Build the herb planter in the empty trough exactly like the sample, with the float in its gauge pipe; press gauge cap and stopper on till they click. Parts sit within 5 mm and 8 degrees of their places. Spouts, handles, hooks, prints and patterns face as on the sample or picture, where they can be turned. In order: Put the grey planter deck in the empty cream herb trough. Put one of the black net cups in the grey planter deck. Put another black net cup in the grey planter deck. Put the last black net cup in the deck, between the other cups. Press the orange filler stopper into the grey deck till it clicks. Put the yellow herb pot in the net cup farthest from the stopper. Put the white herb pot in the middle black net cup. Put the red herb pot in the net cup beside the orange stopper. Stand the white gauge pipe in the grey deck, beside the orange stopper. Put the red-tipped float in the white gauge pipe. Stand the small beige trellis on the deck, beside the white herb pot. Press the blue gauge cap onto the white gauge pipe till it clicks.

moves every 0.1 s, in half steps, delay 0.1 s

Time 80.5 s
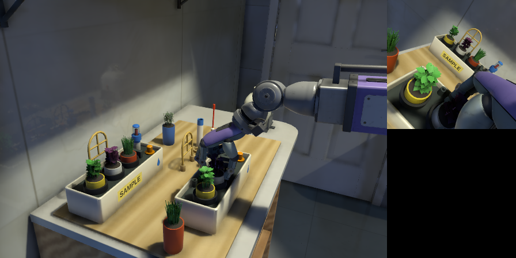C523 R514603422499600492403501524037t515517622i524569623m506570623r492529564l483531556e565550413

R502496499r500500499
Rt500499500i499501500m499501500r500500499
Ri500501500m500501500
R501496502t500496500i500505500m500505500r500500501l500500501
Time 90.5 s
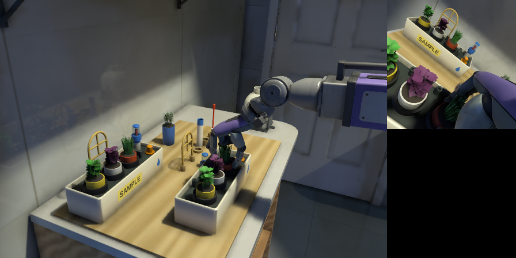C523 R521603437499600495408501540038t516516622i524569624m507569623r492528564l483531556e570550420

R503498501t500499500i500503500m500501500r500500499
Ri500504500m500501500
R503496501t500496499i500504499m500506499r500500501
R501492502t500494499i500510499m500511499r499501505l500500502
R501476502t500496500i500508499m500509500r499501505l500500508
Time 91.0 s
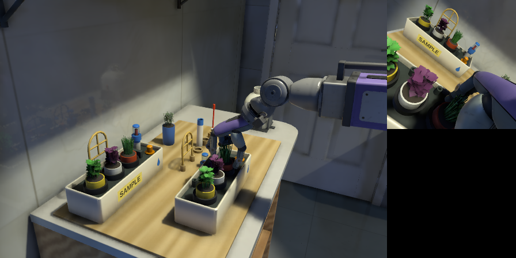C523 R521603437499600495408501540044t516513622i524573624m507572623r493528565l483531556e570550420

R503454501t499500500r499503507l500500509
R503426501t500503500r500501507l499501509
R501410506t500504500r500501506l500501505
R492422537t500503500r500501504l500502504
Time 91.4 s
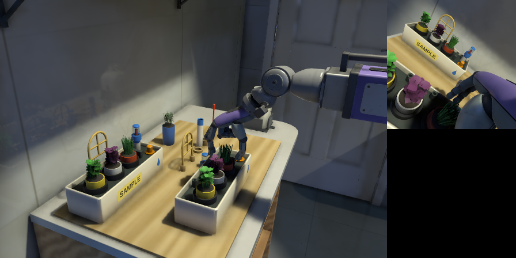C523 R521592437499600495408501540055t515511622i524581623m507581623r492531575l482531566e570540420

R486448574501500502500l500501502
R478476602503500501500l500501502
R477492609l500500502
R477498612502500499500
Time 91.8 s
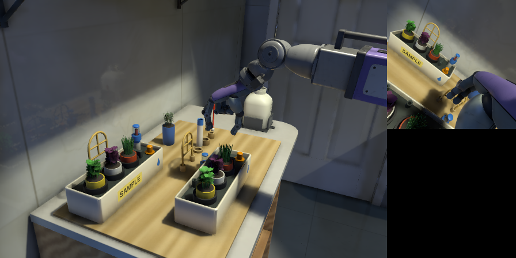C523 R518583449498600496408500540052t515514622i524581623m507581623r492532577l482532569e567534430

R477498612504500500500
R477498612
R478498611504500500500
R477498612
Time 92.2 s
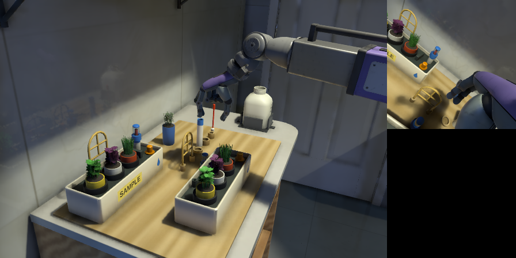C523 R513583472499600497408500540052t515514622i524581623m507581623r492532578l482532570e560534450

R477500612504500500500
R480510606
R481520593
R489534556503502501500
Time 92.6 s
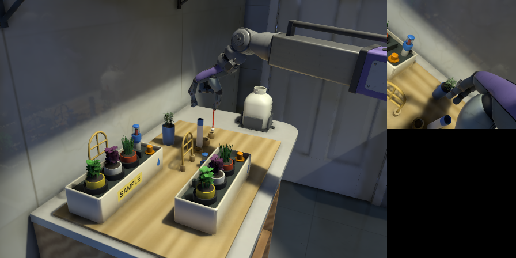C523 R507584497500600499408500540052t515514622i524581623m507581623r492532578l482532570e552536474

R497540523
R503528501
hold
hold
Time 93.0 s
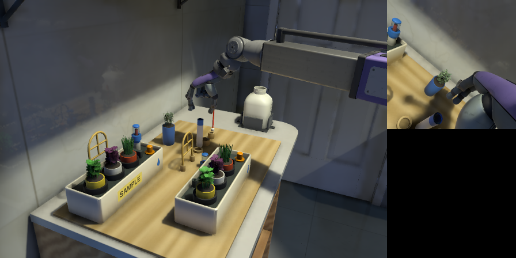C523 R506591502500600500408500540052t515514622i524581623m507581623r492532578l482532570e551541476

hold
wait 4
R502514499t500503500i499496500m500496500
R501532497t500506500i499492500m500492500
R501542497t500509500i500494500m500494500
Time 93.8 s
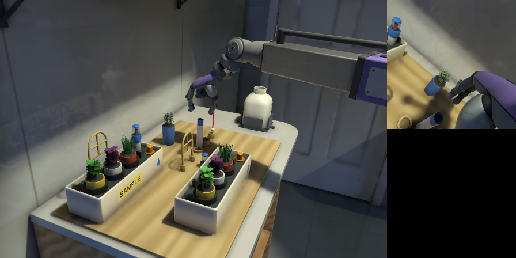C523 R506593502500600500409500540049t515515622i524579623m507579623r492532578l482532570e551544476

R502538499t500509500i500495500m500494500
R503530501i500495500m500495500
R504520500t500497500i500498500m500497499
R503508498t500503499i500493500m499494499r500499497l501500498
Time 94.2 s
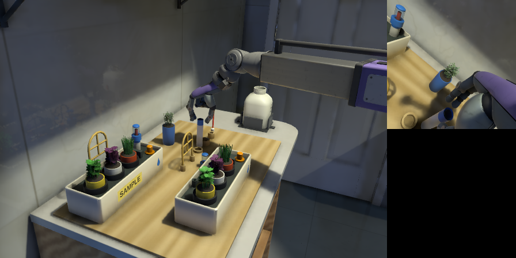C523 R506601502500600500409500540032t515524622i524572623m507571623r492532578l482532570e551549476

Rt500501500i500499500m500499500r500499500l500500501
Rt500504500i500499500m500499500l500500501
Rt500500501i500502500m500502501r500500501
hold
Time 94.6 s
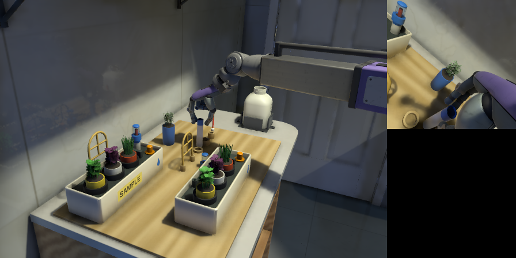C523 R506601501500600500409500540029t515526622i524569623m506569623r492531578l482532570e551550476

Rt500502500i500496500m500497500
Rt500506500i500495500m500494500
Ri500494500
Rt500505500i500494500m500495500
Rt500505500i500494499m500494500
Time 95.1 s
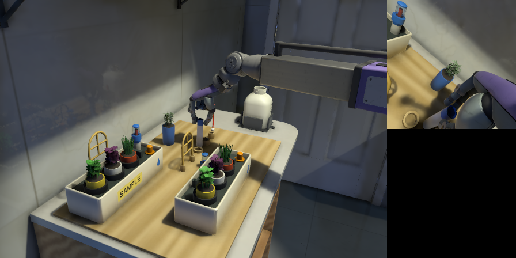C523 R506601501500600500409500540020t515529622i524565623m506564623r492531578l482532570e551550476

Rt500505500i500495499m500494500
Rt499500499i500496499m500500499
Rt500505498i500501500m500497498
Rt501511496i499499500m500494497r500499497l501500498
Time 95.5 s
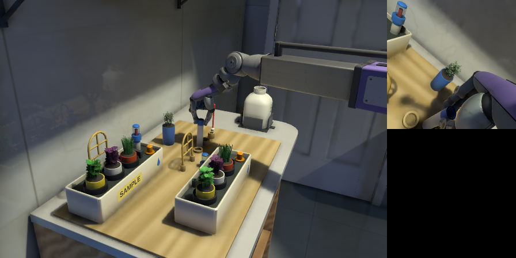C523 R506601501500600500409500540016t515530623i524560622m506562623r492531578l482532570e551550476

Rt502516495i499497499m500491497r500499496l502499496
R503490501t501514495i499495499r500499496
R503474501r500499496l502499496
R502460499i499494499r500499496l501499496
